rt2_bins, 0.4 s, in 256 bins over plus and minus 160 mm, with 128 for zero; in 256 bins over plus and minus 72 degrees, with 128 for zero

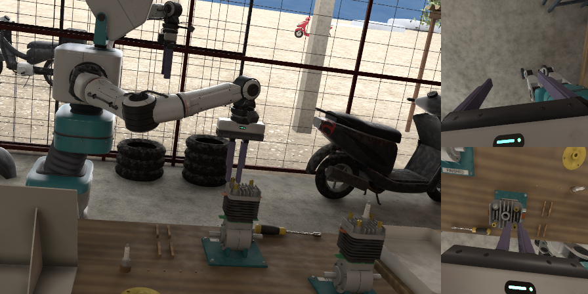R 484 -438 226, 0 0 -100, -100 6 0, 17. L 324 299 416, 0 0 -100, 0 -100 0, 128. Base. Camera 150 -1718 638, 21 95 -24, 97 -18 14

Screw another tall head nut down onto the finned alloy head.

0 128 128 128 128 129 210 220 128 128 128 128 128 128 0 128 128 128
